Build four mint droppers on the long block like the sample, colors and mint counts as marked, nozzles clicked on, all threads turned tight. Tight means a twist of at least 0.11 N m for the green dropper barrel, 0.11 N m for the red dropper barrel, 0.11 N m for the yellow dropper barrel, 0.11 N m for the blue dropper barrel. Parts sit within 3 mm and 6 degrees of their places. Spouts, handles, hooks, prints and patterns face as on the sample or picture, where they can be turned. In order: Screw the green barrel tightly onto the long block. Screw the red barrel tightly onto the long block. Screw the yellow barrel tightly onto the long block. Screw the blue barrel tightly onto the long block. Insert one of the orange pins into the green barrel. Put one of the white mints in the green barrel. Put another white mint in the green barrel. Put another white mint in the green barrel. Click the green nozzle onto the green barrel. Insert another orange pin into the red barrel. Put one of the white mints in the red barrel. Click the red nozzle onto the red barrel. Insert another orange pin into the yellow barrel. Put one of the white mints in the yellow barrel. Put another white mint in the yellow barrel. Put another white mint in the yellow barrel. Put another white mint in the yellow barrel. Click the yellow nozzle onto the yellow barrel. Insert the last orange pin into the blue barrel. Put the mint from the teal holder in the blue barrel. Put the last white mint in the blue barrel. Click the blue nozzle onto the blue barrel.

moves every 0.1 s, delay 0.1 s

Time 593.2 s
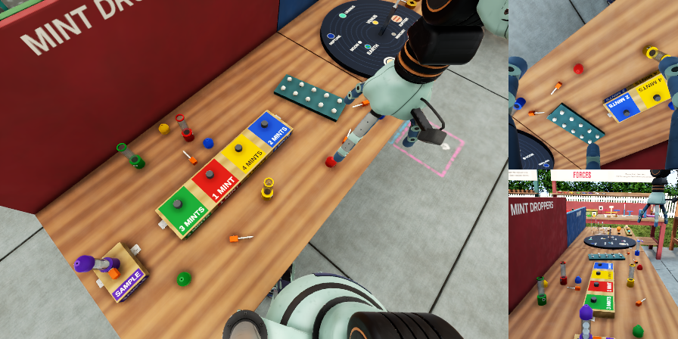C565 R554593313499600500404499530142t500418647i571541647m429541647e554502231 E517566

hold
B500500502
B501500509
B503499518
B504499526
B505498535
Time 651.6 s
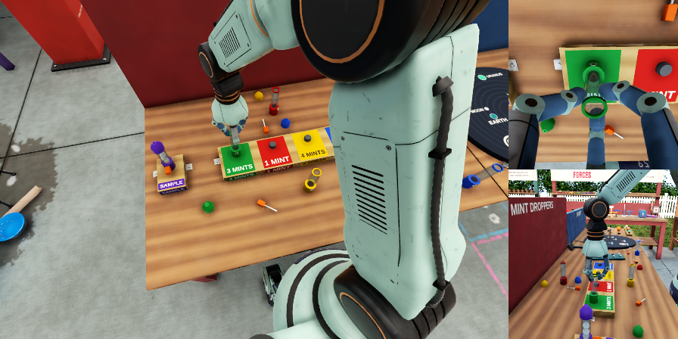C562 R483636353500600500594500466019t500483645i518505646m488513645e523520297 E486562

R500500499500494500500
R500500499i466494479m520474481
hold
Rt501521488m522474480
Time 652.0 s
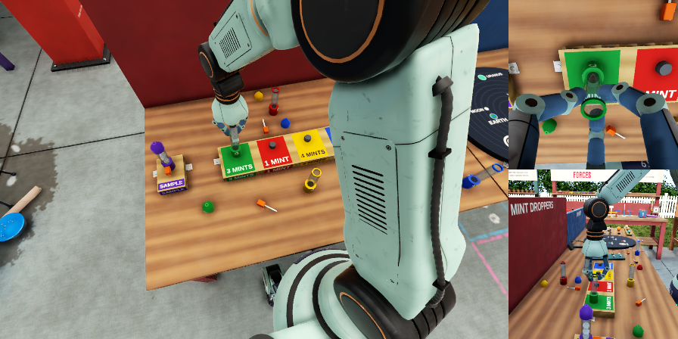C562 R483636353500600500594500467019t500483645i516505646m486513646e523520297 E486562

hold
R500500498500501500500t501521488i467493479m521473479
R500500498500504500500
R500500498500506500500t501521488i466494479m521472479
R500500498500507500500
R499500498499506500500t501521488i466496479m520471479
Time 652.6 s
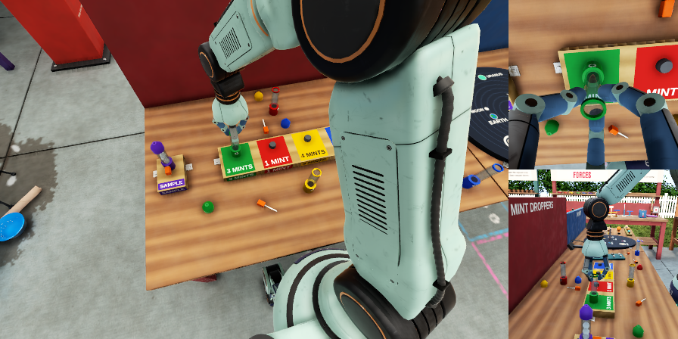C562 R483636353500600500593500463019t500483645i516505646m486513646e523520296 E486562

hold
R500500499500502500500
Rt501521488i465498479m519469479
R499500498
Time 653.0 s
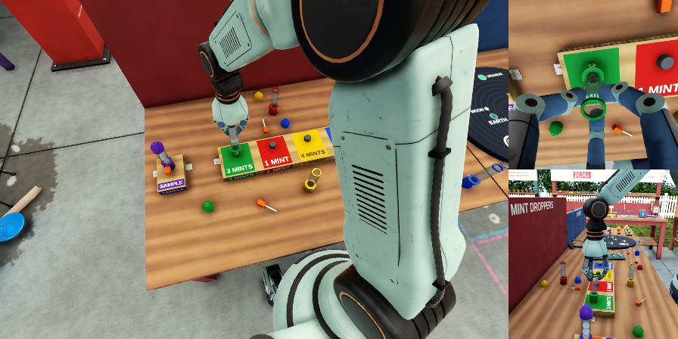C562 R483636353500600500591500458019t500483645i516505646m487513646e523521297 E486562

Rt501513493i477496488m514480488
R499499498t500502499i496500499m502496499
Rt500498500i501501500m499501500
Rt500497500i502503500m496501500
R500496499t500492500i506506499m492502500
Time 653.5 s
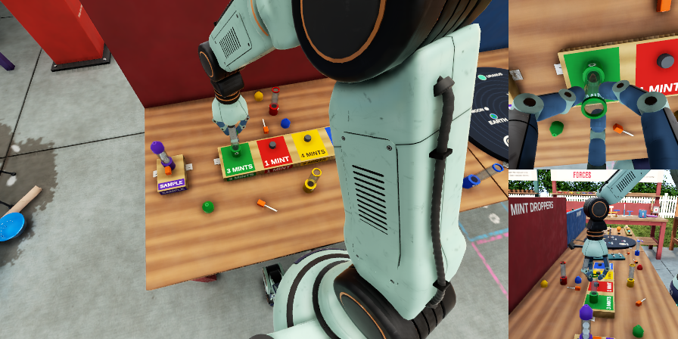C562 R483636353500600500591500458024t500481646i519505647m486515646e523520297 E486562

R500486499t500491500i507509499m489501500
R503477503500496500500t500494501i506508500m492500501
R509474512500484500500i502504501
R516477525500472499500t500499501
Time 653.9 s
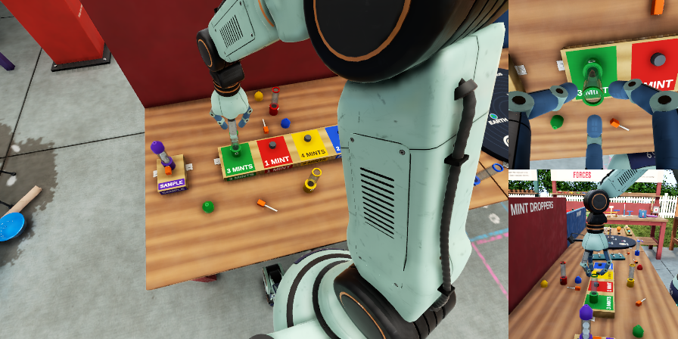C562 R484629354500600500593500463041t500472646i526513646m476515647e525518295 E486562

R526487541499461499500
R534497552499453500500
R537504555500451500500
R536508554500451500500m500499500
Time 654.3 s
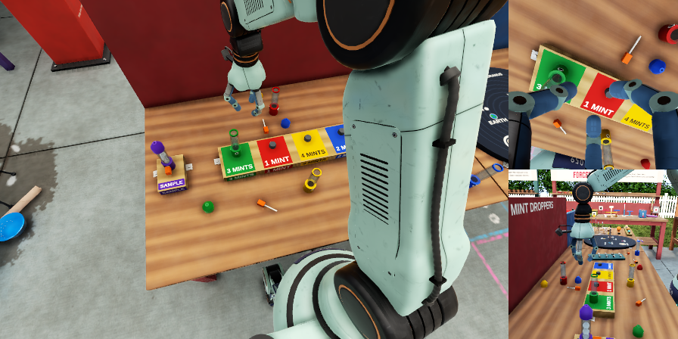C562 R496624372500600500597500523041t500471647i525514647m475515647e528521300 E486562

R535511554500450500500
R534513551501452500500
R530512544501459500500
R523509534501468500500
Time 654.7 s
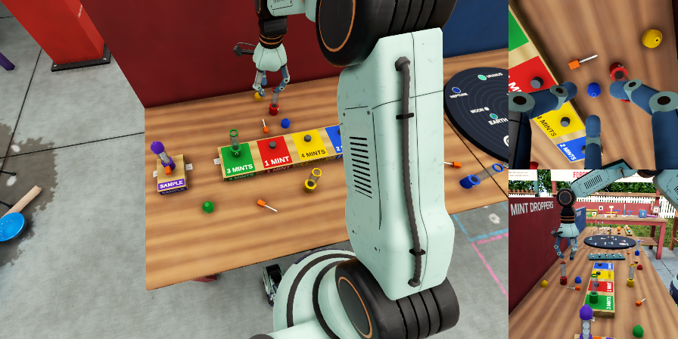C562 R511629395500600500558500581041t500471647i525514647m475514647e532533315 E486562

R514506522500479500500
R508504512500488500500
R503502505501495499500
hold
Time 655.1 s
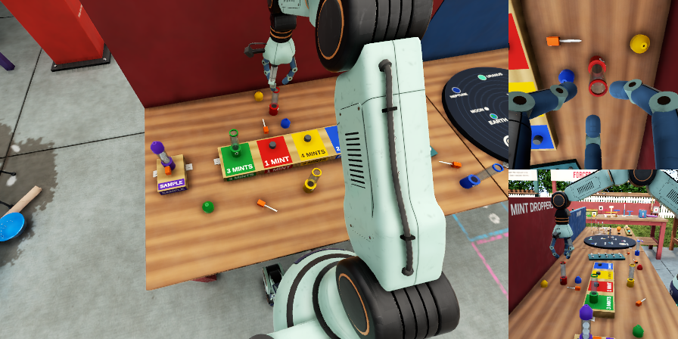C562 R517632404500600500533500594041t500471647i525514647m475514647e535541323 E486562

hold
hold
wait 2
R500501500
hold
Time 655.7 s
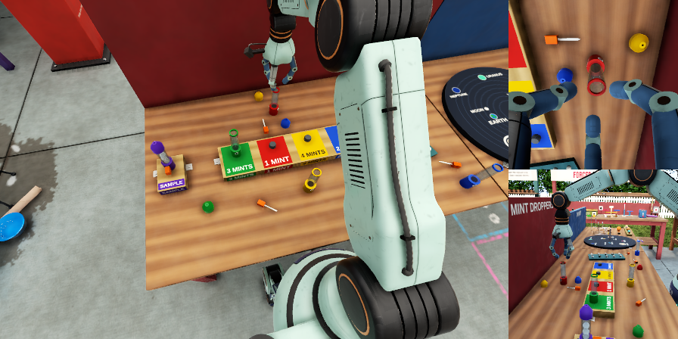C562 R517631404500600501533499594041t500471647i525514647m475514647e534541323 E486562

hold
hold
R500507502
R501514505499500501500
R501521504
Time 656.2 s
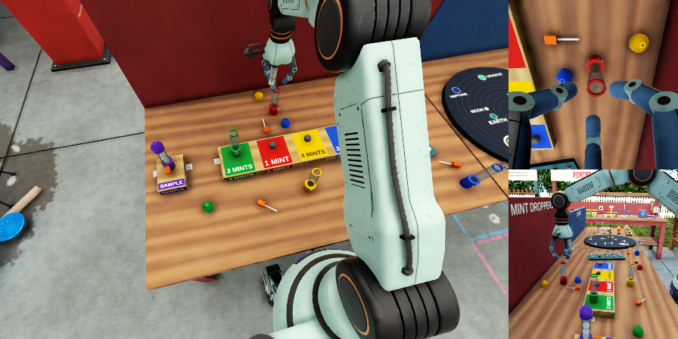C562 R517633404500600501533499594041t500471647i525514647m475514647e534542324 E486562

R500524502
R500519500
R500512500t500507500i494497500m506497500
R500506500t500513500i489494500m511494500
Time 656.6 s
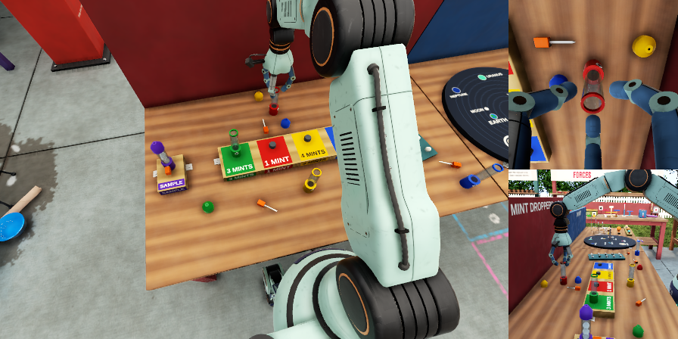C562 R517642405500600499533501594041t500471647i525514647m475514647e534547327 E486562

R500503500t500512500i489494500m511494500
Rt500504499i494497498m506497498
Rt500511493i485492491m516490490
R500501500t500519489i477487484m525485483
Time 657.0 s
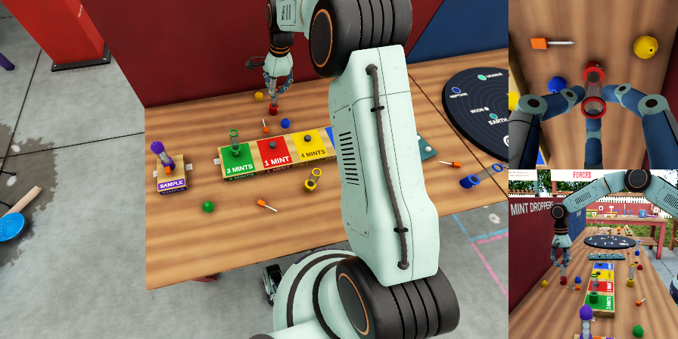C562 R517643405500600500533500594023t500481648i517509647m483511648e534547327 E486562

Rt500516491i481490488m520488487
Ri482490489
Rm520488487
R500499500500499500500
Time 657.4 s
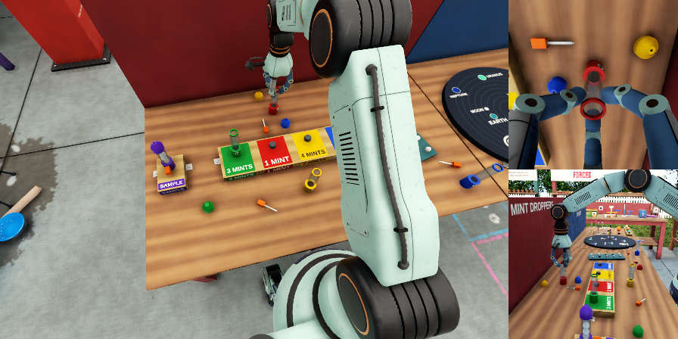C562 R517644405500600500533500594020t500483646i515509645m483509646e534547327 E486562

R500492499500496500500
R499484494500492500500
R494479480500481500500
R490476465500470500500
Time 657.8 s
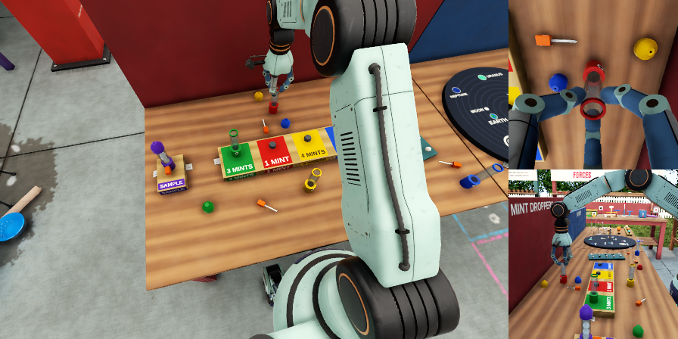C562 R517640404500600500527500596020t500482646i515509645m483509646e534545326 E486562

R487479454500464500500t500517491i481488488m522488486
R486485448500462500500t500519490i479487486m525486484
R486490446499462500500t500521488i476485483m527484481
R487493448499463500500t500522488i475485482m528484480
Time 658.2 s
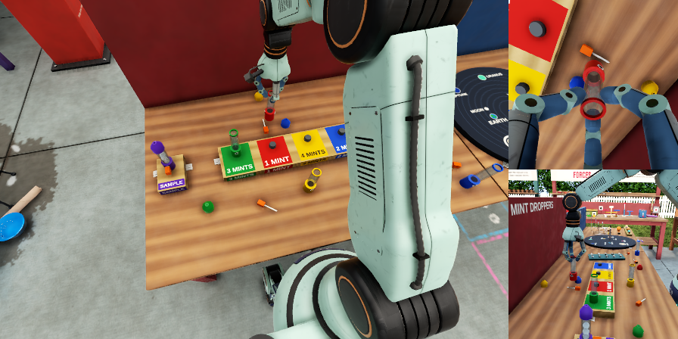C562 R512632386500600501476499597020t500483645i515508645m484509646e533528311 E486562

R488495456499469500500
R491497467499477500500
R494498479499484500500
R497499488499491500500t500516492i481488488m522487486
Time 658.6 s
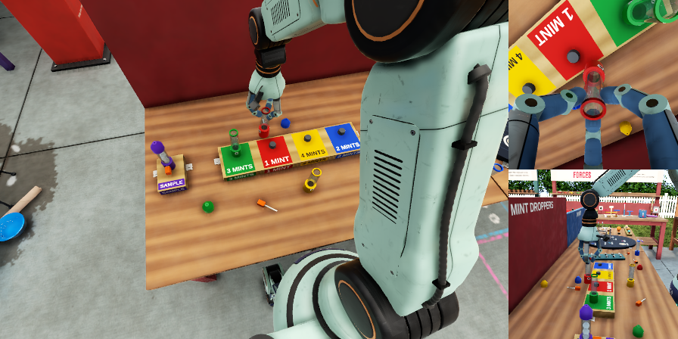C562 R507630366500600501435499576019t500483645i515508645m484509646e533519299 E486562

R498500494499496500500t500515493i483489490m520488488
R499500498
hold
hold
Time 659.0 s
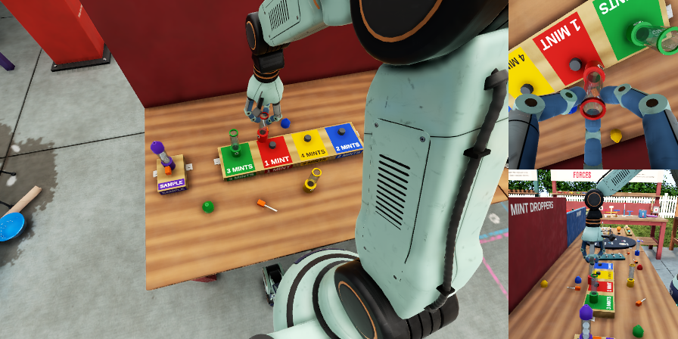C562 R506629363500600500429500570020t500482646i515508645m484509646e533517297 E486562

R511501497
R520503494
R521505493
R517507494
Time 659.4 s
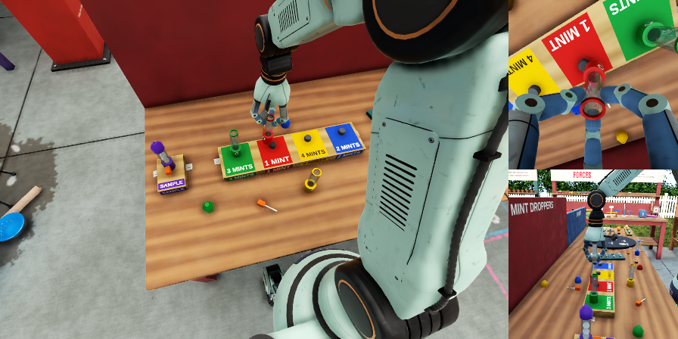C562 R511630361500600500429500570020t500482646i515508645m484509646e535516296 E486562

R509509497500500499500
R503510499
R500510500
R500509500
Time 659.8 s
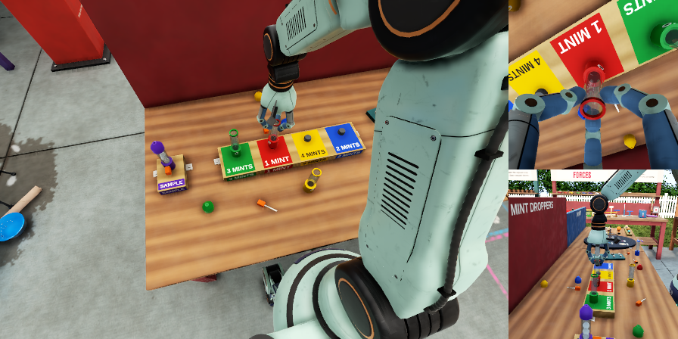C562 R515634360500600500429500570020t500482646i515508645m484509646e536516296 E486562

R500505500
Rt500518491i479488487m522485486
Rt500520489i476486484m524484483
Rt500522487i474485481m527482480
R501503500500503500500i474485482
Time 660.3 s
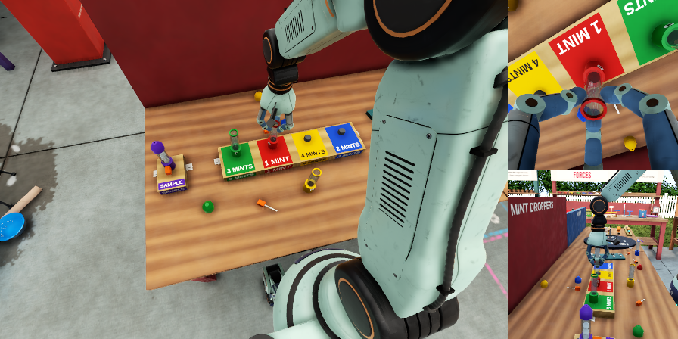C562 R515635360500600500429500570019t500483646i516508645m484509646e536517297 E486562

R500503500500515500500
R500503500500529500500t500521488
R501503500500542500500
R501503500500551500500
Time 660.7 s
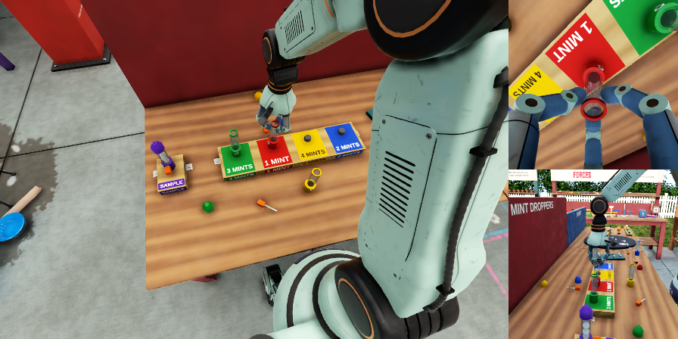C562 R515635360500600500453500588019t500483645i516508645m484509645e536517297 E486562

R501502500500554500500
R501502500500554499500
R501502500500554499500
R501502500501554500500
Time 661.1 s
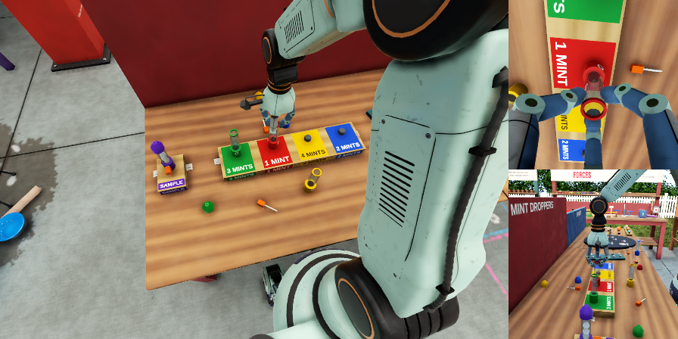C562 R515635360501600500531500595019t500483645i516508645m484509645e536517297 E486562

R501502500501554500500
R501502500500554500500
R501502500500555500500
R501502500500555500500
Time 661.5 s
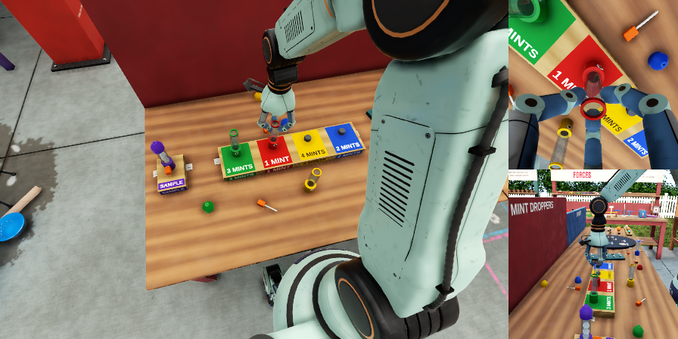C562 R515636360500600500590500543019t500483645i516508645m484509645e536517297 E486562

R501501500500555500500
R501501499500555499500
R501501499500554499500
R501501499501553500500t500517491i480489488m521486487
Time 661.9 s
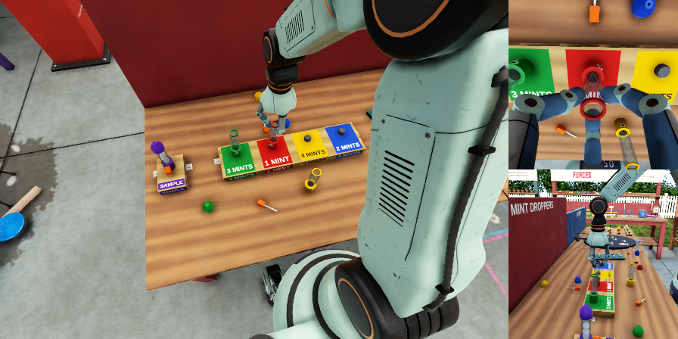C562 R515636360500600499593500463019t500483645i516508645m484509645e536517297 E486562

R501501499501547500500t500506498i493496497m507495497
R501501499500537500500t500499500i501500500m499501500
R500501500499522500500t500497500i503502500m498502500
Rt500496500i504503500m496503500
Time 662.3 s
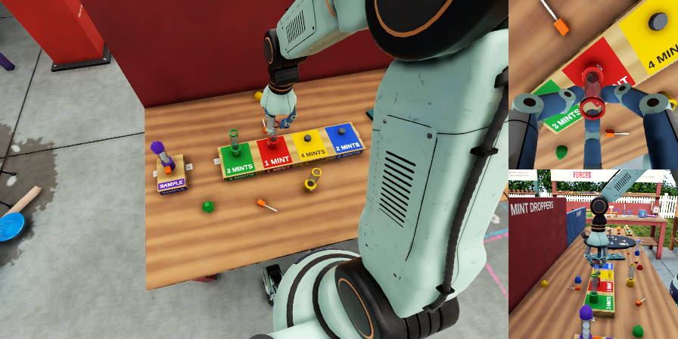C562 R515636360499600500554500416023t500480646i517508646m482509646e536517297 E486562

Rt500492500i507505500m493504500
R500500500500497500500i506504501
R500500500500484500500i504503501
R500500500500469500500m499501501
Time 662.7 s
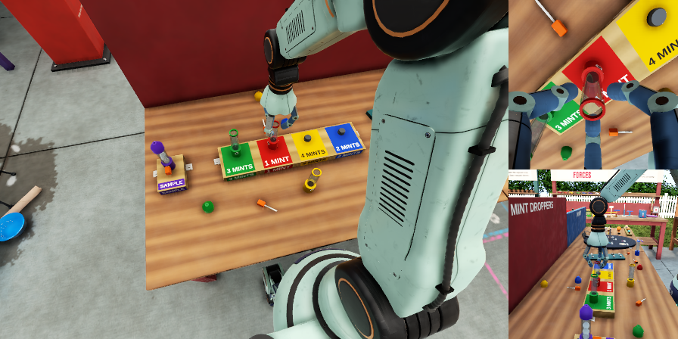C562 R515636360499600499556500417038t500472646i523513646m476513646e536517297 E486562

R500500500500456500500
R500500500500447500500
R500500501500443500500t500500501
R500500501500442500500
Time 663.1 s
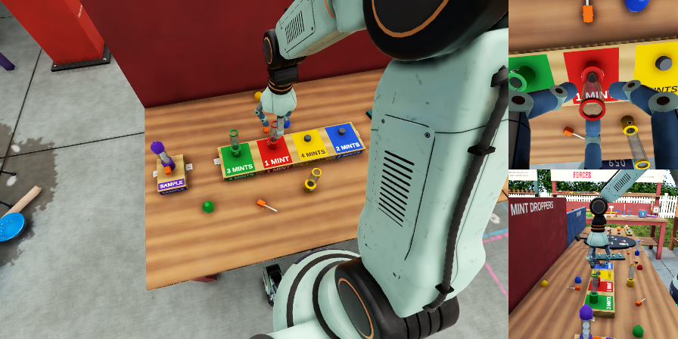C562 R515636360500600500596500472040t500472646i524513646m476514647e536517297 E486562

R500500500500442500500
R500500500500441500500
R500500500499441500500
R500500500499442500500
